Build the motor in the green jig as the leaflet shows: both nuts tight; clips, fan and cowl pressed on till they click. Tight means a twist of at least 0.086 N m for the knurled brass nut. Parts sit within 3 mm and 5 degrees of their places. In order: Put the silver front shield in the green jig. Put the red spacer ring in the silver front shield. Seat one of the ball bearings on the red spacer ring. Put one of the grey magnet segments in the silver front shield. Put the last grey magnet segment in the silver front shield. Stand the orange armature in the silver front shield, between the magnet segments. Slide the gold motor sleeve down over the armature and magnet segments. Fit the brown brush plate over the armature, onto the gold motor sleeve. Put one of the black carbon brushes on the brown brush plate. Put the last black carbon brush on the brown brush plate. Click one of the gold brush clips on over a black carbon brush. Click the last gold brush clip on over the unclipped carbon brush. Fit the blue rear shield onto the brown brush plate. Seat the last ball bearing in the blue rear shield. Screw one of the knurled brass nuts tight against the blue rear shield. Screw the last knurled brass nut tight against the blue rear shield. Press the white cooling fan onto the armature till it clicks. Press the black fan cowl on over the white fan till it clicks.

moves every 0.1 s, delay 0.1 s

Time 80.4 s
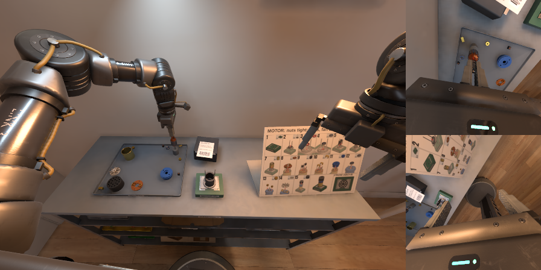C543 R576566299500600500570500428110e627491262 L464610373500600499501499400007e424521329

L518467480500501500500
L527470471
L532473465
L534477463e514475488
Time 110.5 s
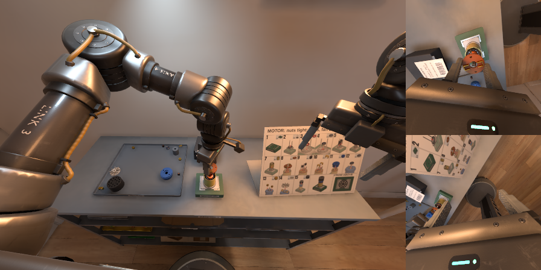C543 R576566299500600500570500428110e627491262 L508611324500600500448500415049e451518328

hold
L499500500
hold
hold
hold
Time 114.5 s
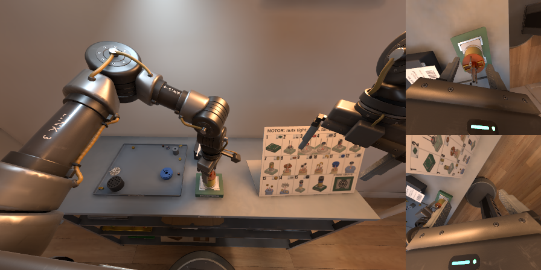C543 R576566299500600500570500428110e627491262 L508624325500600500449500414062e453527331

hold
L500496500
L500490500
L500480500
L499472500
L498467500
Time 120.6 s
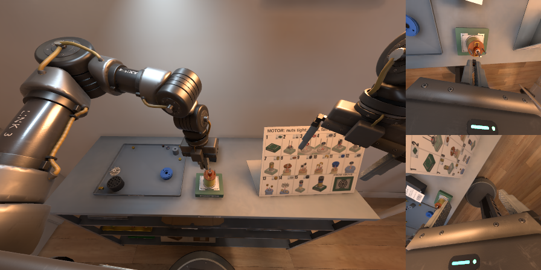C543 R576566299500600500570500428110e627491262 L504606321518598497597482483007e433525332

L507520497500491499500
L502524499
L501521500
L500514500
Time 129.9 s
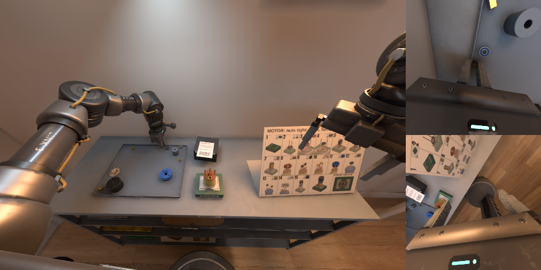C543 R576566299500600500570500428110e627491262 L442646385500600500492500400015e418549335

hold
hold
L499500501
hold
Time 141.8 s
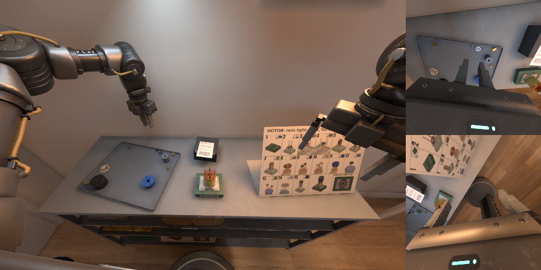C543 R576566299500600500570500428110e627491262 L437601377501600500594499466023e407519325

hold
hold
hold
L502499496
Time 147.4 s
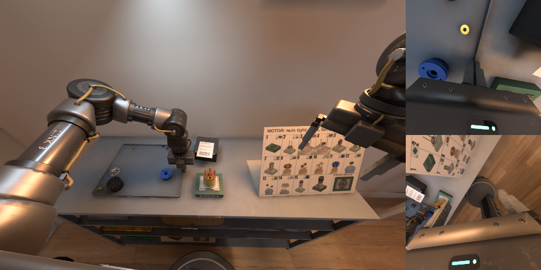C543 R576566299500600500570500428110e627491262 L478646344500600499600500498003e425548336

hold
hold
L500500500501500500521
hold
hold
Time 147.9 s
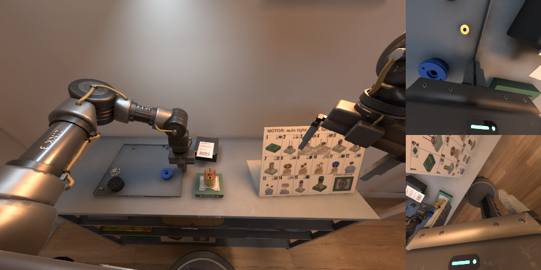C543 R576566299500600500570500428110e627491262 L478646344500600499600500498003e426548336

hold
hold
hold
L500495500
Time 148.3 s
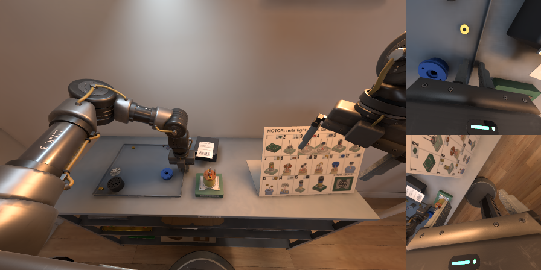C543 R576566299500600500570500428110e627491262 L478646344500600500600500498024e426548336

L499489501500499500500
L498482503500496500500
L495478506500491500500
L490479512501482500500
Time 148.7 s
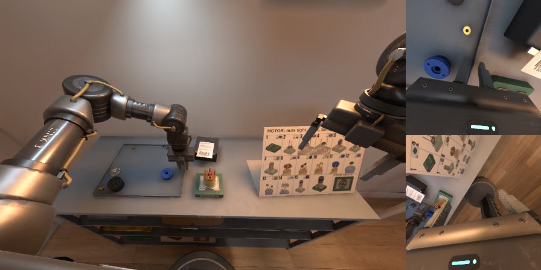C543 R576566299500600500570500428110e627491262 L478641345500600500600500502024e425545335

L485483518502474500500
L482488522503469501500
L480490524503467501506e490494497
L480492524503466502500e494489497
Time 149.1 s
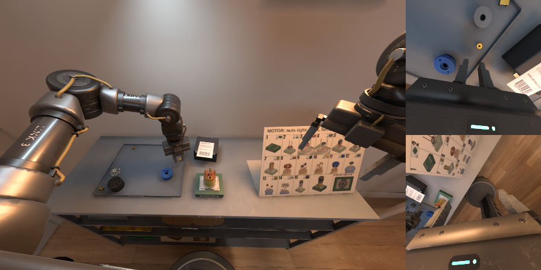C543 R576566299500600500570500428110e627491262 L471634353499600503592500539024e420541334

L480494523502466502500e500489498
L481495523502466502500e500493499
L480496523502466502500
L480498523502466503500e505500501
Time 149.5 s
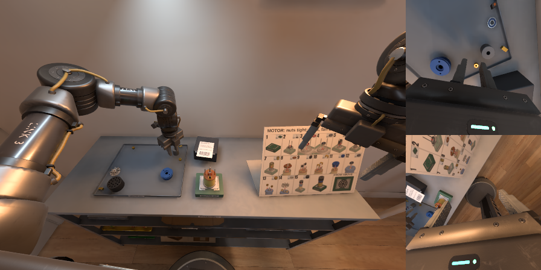C543 R576566299500600500570500428110e627491262 L463632363494600505562500579030e418538333

L479499523501466503500e509497501
L480499523501466503500e510500502
L480500523501466503500
L481503522501466503500
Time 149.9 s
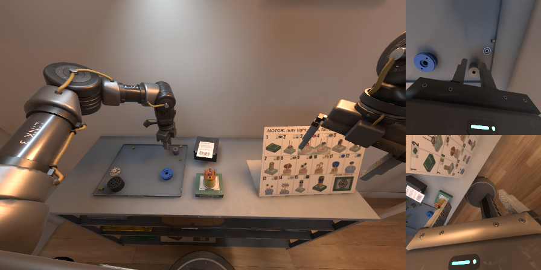C543 R576566299500600500570500428110e627491262 L454631373489599502516500599030e421538334

L480505522500466503500e519508504
L482507520500469503500e522509504
L484508519500472503500e522515504
L488512513500478502500
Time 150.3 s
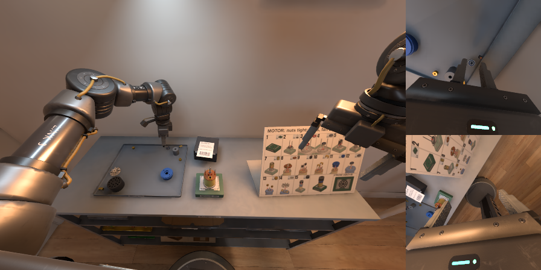C543 R576566299500600500570500428110e627491262 L447634382485599495469500595030e428541335

L491512510500485502500
L495510505500492501500
L498506502
L499503500
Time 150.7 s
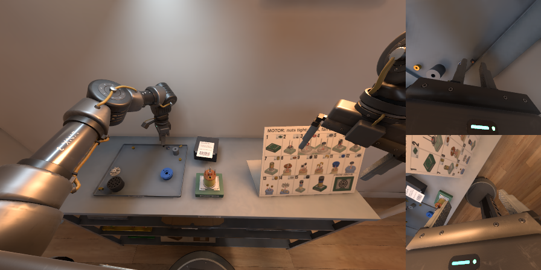C543 R576566299500600500570500428110e627491262 L444638385485598491451500587030e434549336

L500501500
hold
hold
hold
L501503500500500500470
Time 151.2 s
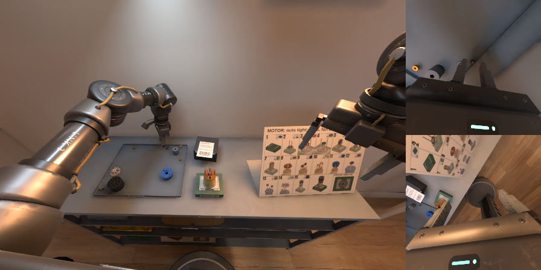C543 R576566299500600500570500428110e627491262 L444639385485598492452500587030e434549336

L502505500
L502504500
L501502500
L501505500
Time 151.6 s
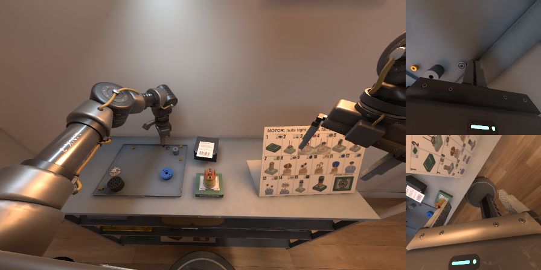C543 R576566299500600500570500428110e627491262 L444640385485598492451500587000e435551336

L500508500
L500508500
L500506500
L500504500
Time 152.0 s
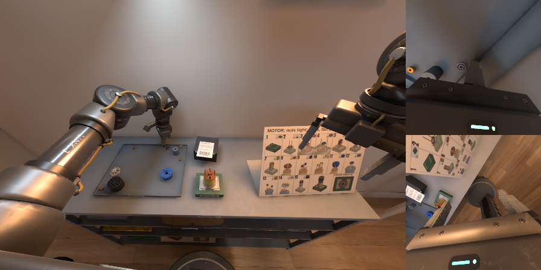C543 R576566299500600500570500428110e627491262 L444643385485598492452500588000e436552337

hold
L498502498
L496502497
L492502496
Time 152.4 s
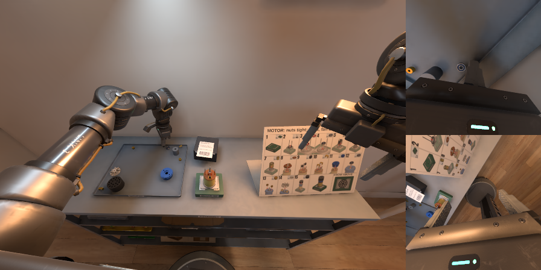C543 R576566299500600500570500428110e627491262 L444643385485598492452500587000e435553337

L489502494
L487502493
L488502494
L490503495
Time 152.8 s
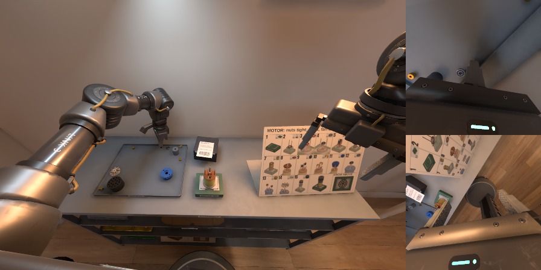C542 R576566299500600500570500428110e627491262 L440643383485599492452500588000e430552337

L493502496
L495501498
L498499499
L499494500
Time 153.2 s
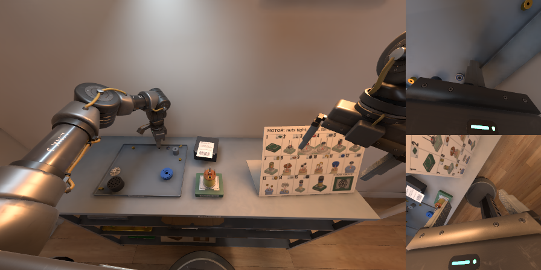C543 R576566299500600500570500428110e627491262 L438643382485599492452500587000e426551336

L500491500
L500492500
hold
hold
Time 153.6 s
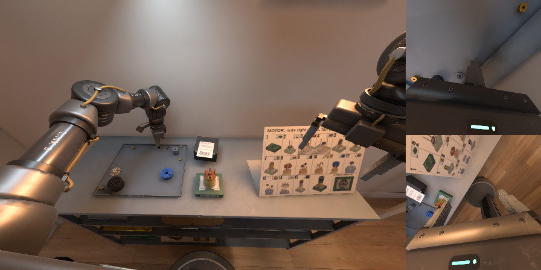C543 R576566299500600500570500428110e627491262 L438640382485598492452500587000e425549336

hold
L501499500500497500500
L501497500501493499500
L502496500501486498500
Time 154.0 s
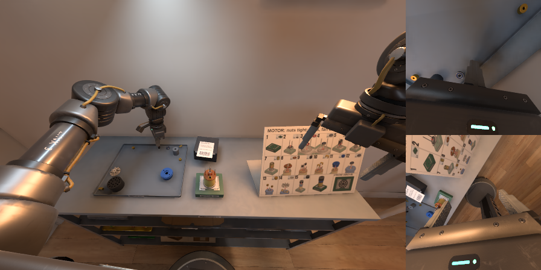C543 R576566299500600500570500428110e627491262 L438640382485599491449500586000e425549336

L501496499502479497500
L502496499503472497500e487495498
L502496500504468497500e484493497
L503496500504466497500e482497497
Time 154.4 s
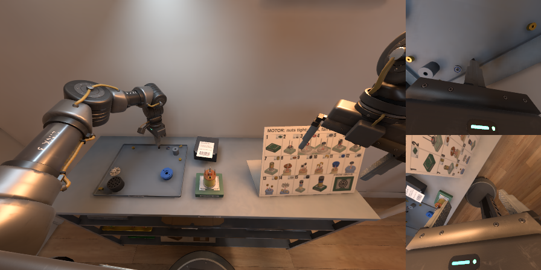C543 R576566299500600500570500428110e627491262 L439638381492599491424499565000e422548335

L503497500505466497522e481499496
L502498501505467498500
L502499501505470498500
L501499500504476499500
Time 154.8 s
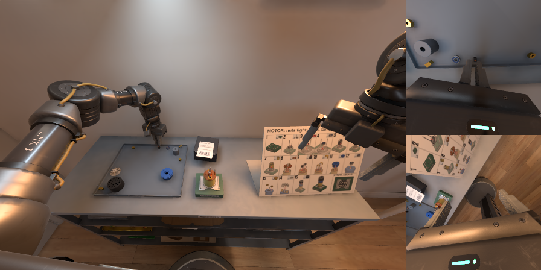C543 R576566299500600500570500428110e627491262 L440638382499600496402499521018e415548334

L501500500503483499500e491500497
Re500500500 L501501500502490499500
L500501500501495500500
L500500500500498500500
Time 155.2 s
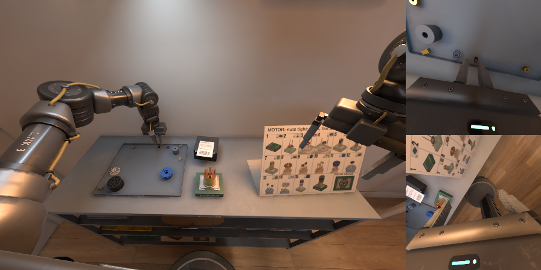C543 R576565299500600500570500428110e627491261 L440637382500600500400500499022e410548333

hold
hold
hold
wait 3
L499502500
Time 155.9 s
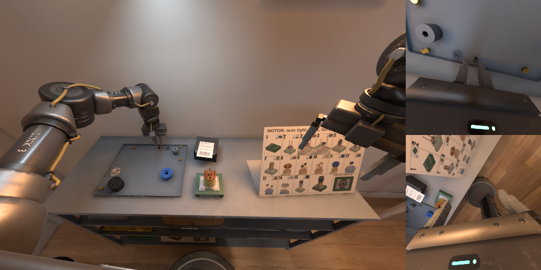C543 R576566299500600500570500428110e627491262 L440638382500600500400500498022e410548333

L498505499
L497509498
L496513498
L496514498
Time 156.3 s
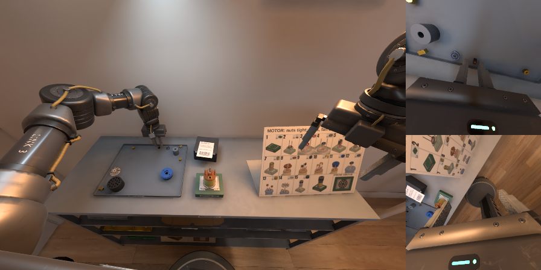C543 R576566299500600500570500428110e627491262 L439641382500600500400500498022e410549333

L498512499500499500500
L500508500
L501505500
hold
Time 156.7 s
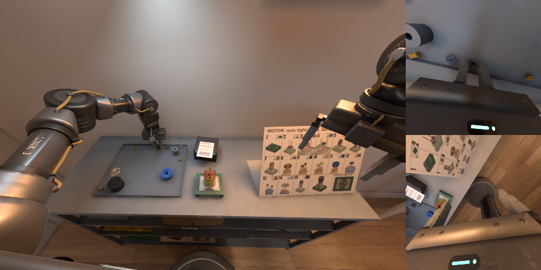C543 R576566299500600500570500428110e627491262 L438645381500600500400500498022e410553333

hold
L500500500500500500478
hold
hold
hold
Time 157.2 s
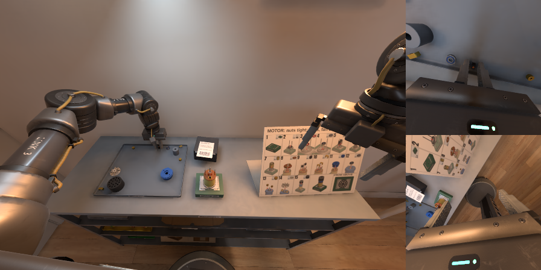C543 R576566299500600500570500428110e627491262 L439645381500600500400500498012e410553333

hold
hold
hold
hold
L502496498500503500500
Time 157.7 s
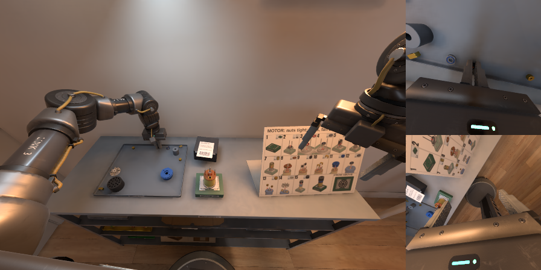C543 R576566299500600500570500428110e627491262 L439645381500600500400500498007e410553333

L505492496500507500500
L510488493500513499500
L516485488500520498500
L522483484500527498500
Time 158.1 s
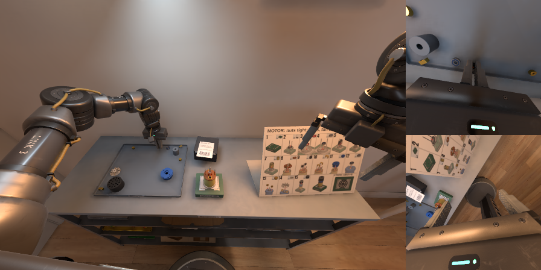C543 R576566299500600500570500428110e627491262 L442642379501600500401501511007e409551332

L525482482499531498500
L527482480498534498500
L528482480498534498500
L527483480498534498500e511483501
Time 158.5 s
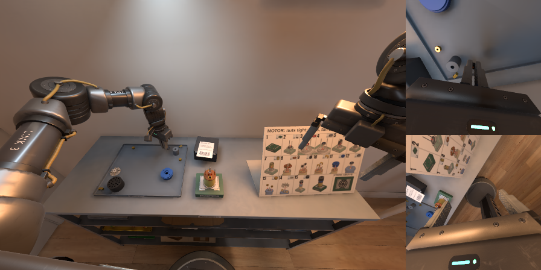C543 R576566299500600500570500428110e627491262 L452635371503600498416504554007e409545332

L527483480498535498500e514481501
L527483480498534499500
L527484479498534499500
L527484479498534499500
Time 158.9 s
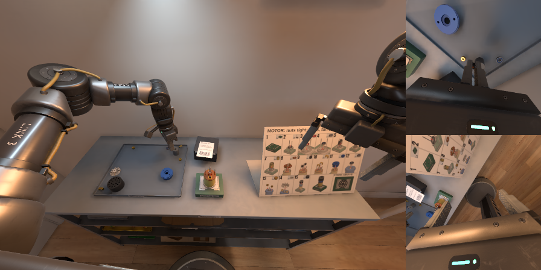C543 R576566299500600500570500428110e627491262 L464627363503600494453507588007e415537332

L526485480497534499500
L526485480497534500500
L526485480497534500500e527481499
L526486480498534500500e530481498
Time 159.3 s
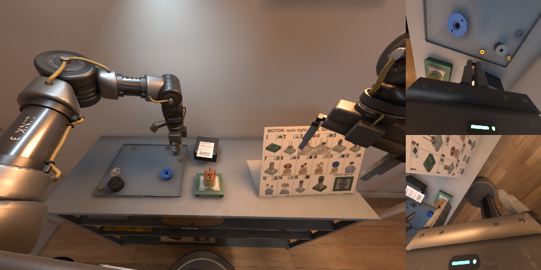C543 R576566299500600500570500428110e627491262 L475621354500599490500510599007e424531333

L526486480498534500500e530482497
L526486480498534501500
L525486481498534501500
L525486481498534501500
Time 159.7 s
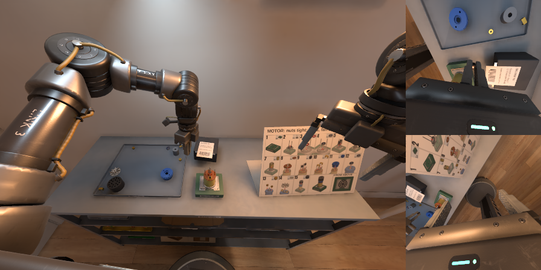C543 R576566299500600500570500428110e627491262 L485615346493599488548514587007e436524331

L526487481498534501500
L525487482498534502500
L525488482498534502500e536482486
L526488482499534502500
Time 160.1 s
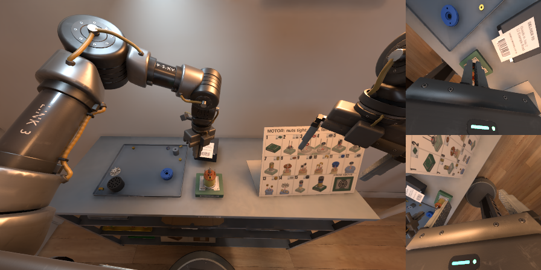C543 R576566299500600500570500428110e627491262 L496610338485599491583517552007e450517328

L525490482499533502500
L522493484499529502500
L518497487500524501500
L512507492500516501500
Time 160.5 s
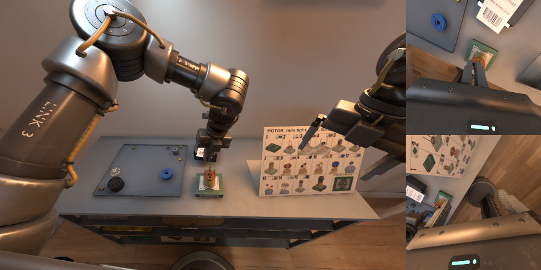C543 R576566299500600500570500428110e627491262 L506606331480598498597520510007e464511321

L506518496500509500500
L502523499
L500522500
L500515500
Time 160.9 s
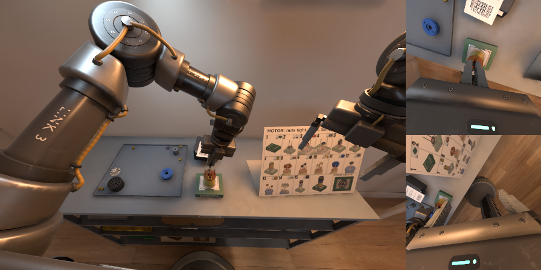C543 R576566299500600500570500428110e627491262 L508613330479598500598521499007e469513321

L500508500
hold
hold
hold
hold
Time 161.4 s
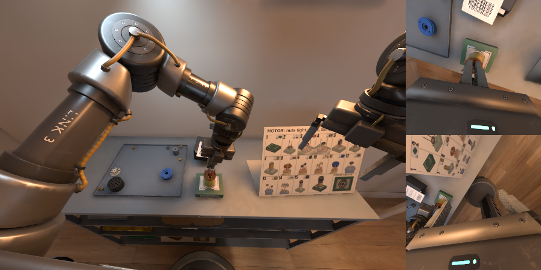C543 R576566299500600500570500428110e627491262 L508616330479598500598521499007e469517322

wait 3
L500501500
L499504500
L499506499500501500500
L499506499
L500505498
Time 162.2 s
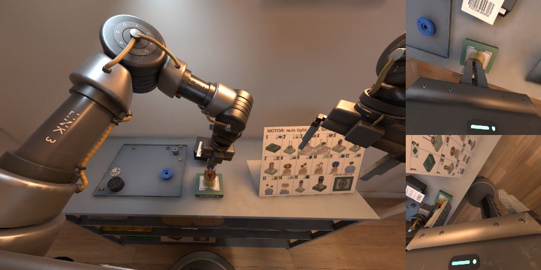C543 R576566299500600500570500428110e627491262 L508618330479598500598521499007e469517323

L500504498
L500503499
L500503499
L500502500
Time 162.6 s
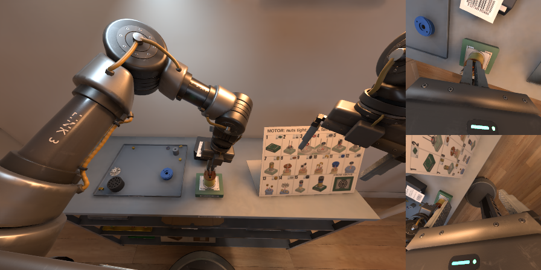C543 R576566299500600500570500428110e627491262 L508619329479598500598521498007e470519323

L501501500
L501501500500500499500
L501501500500500494500
L500500500500500488500e471497509
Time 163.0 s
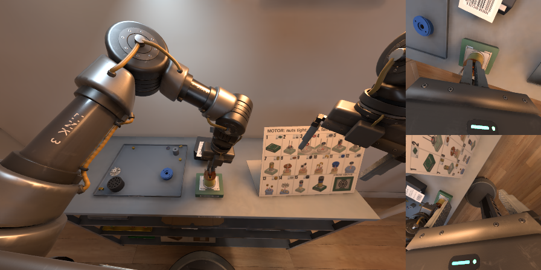C543 R576566299500600500570500428110e627491262 L509620329480598500598520498007e470519323

L499500500500499485500
L498500500499500486500
L499502500499500492500
L500502500
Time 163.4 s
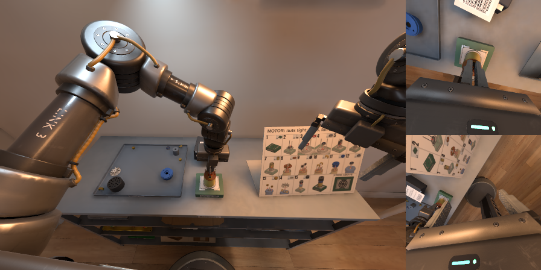C543 R576566299500600500570500428110e627491262 L509620329498600500600502498007e457519327

L500503500
L500502500
hold
hold
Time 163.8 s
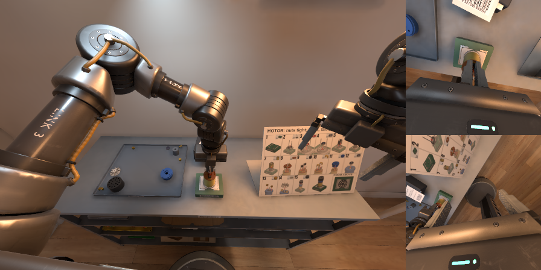C543 R576566299500600500570500428110e627491262 L508621329500600500600500498007e454520328

hold
hold
L500501500500500500510
L500501500500500500508
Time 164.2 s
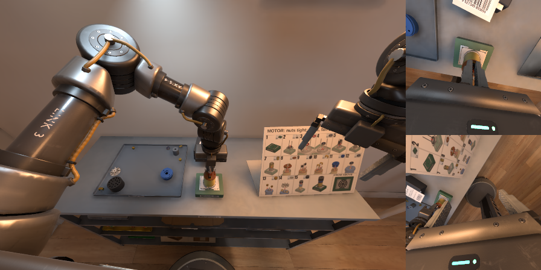C543 R576566299500600500570500428110e627491262 L508621329500600500600500498007e455520328

hold
hold
L500500500
hold
hold
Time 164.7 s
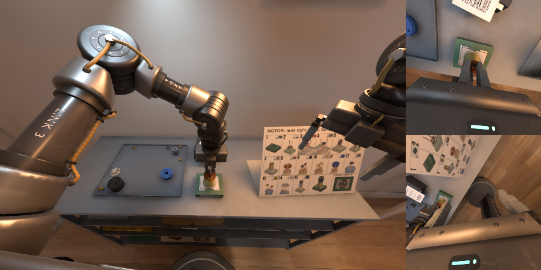C543 R576566299500600500570500428110e627491262 L508622329500600500600500498015e455521328

L499499500
L500495500
L500489500
L500479500
L499471499
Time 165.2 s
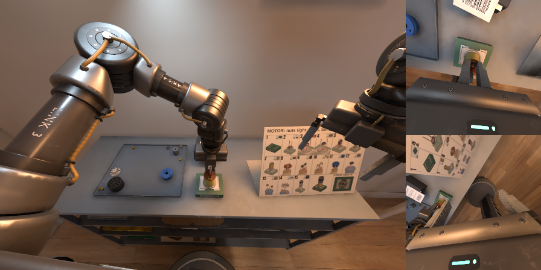C543 R576566299500600500570500428110e627491262 L508620329500600500600500498015e454519328

L496470499500499500500
L490475499500496500500
L478485498500492500500
L467494498500488500503
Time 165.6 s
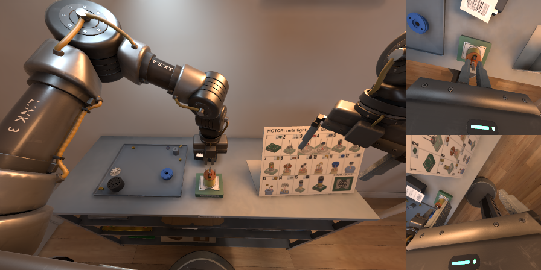C543 R576566299500600500570500428110e627491262 L506608329500600500600500501015e450512325

L456501497500484500500e460498501
L451505497500482500500e456500500
L449507496500481500500e454503499
L449509496500481501500e454507499
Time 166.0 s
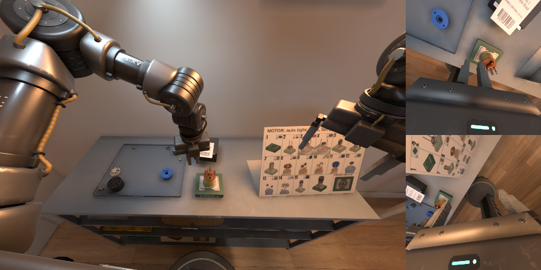C543 R576566299500600500570500428110e627491262 L490607328500600500597499522018e434510325

L449510496499481501500e453509497
L449511496499481500500e452508493
L449512496500481500500
L448513496500481500500
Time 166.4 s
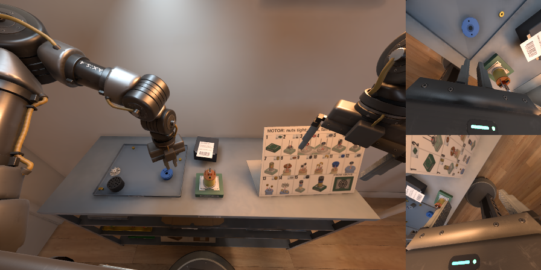C543 R576566299500600500570500428110e627491262 L468612326500600500588500548018e414513324

L450513496500482500500
L449513496500481501500
L449514495500481501500e454515480
L449514495500481500500e454515475
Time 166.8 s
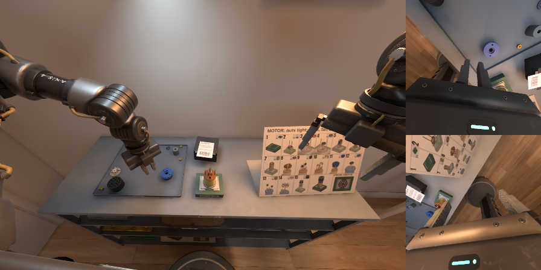C543 R576566299500600500570500428110e627491262 L450616325501600500574499568018e393519318

L449515496500481500500e455515472
L450515496500481501500e457518471
L450515497500481501500e456527468
L450516496500481500500e458531464
